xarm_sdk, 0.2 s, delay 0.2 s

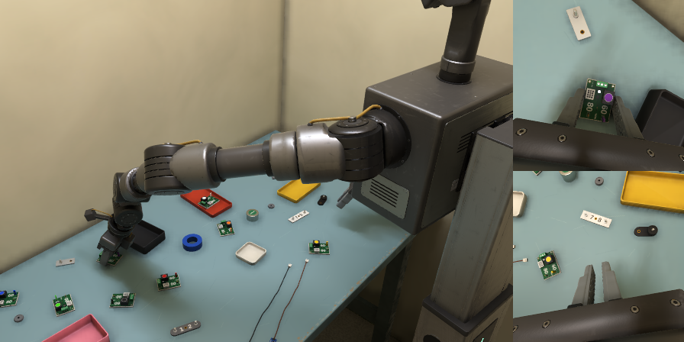R 333 -39 92, 40 30 -87, 60 -80 0, 13. L 624 588 15, 35 24 -91, 56 -83 0, 44. Base. Camera -436 889 954, 66 -52 -54, -61 -79 1
right.set_servo_cartesian([332.6, -39.4, 91.6, 179.9, -30.1, 36.8])
right.set_gripper_position(98)
left.set_servo_cartesian([624.1, 588.0, 15.3, -180.0, -25.1, 34.0])
left.set_gripper_position(339)
base.move(0.0, 0.0, 0.0)

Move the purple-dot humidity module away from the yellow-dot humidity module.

right.set_servo_cartesian([332.9, -39.3, 91.4, 179.9, -30.1, 36.8])
left.set_servo_cartesian([624.3, 588.1, 14.1, -180.0, -25.0, 34.0])
left.set_gripper_position(455)
base.move(-0.1, 0.0, 0.0)
